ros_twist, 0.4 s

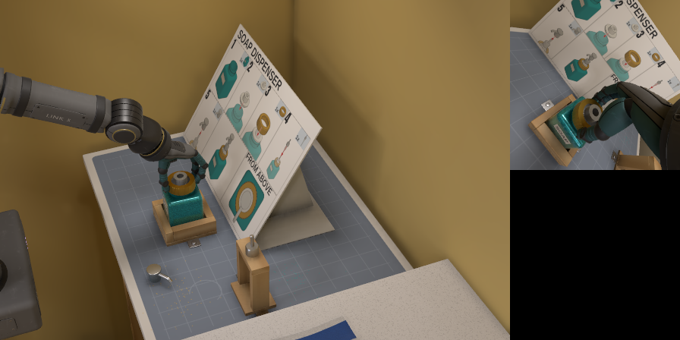R 491 -7 113, -2 0 -100, 98 18 -2, 50, tips 12 7 105, 20 70 105, 5 69 105. Base. Camera 230 -1149 1069, 27 73 -63, 94 -35 -1

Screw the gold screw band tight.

twist: {linear: {x: 0.001, y: 0.000, z: -0.001}, angular: {x: -0.01, y: 0.01, z: -1.45}}
gripper: {position: 0.035}
thumb: {thumb_x: 0.005, thumb_y: 0.001, thumb_z: 0.000}
index: {index_x: 0.000, index_y: 0.000, index_z: 0.000}
middle: {middle_x: 0.000, middle_y: 0.000, middle_z: 0.000}
cmd_vel: {linear: {x: 0.000, y: 0.000}, angular: {z: 0.000}}
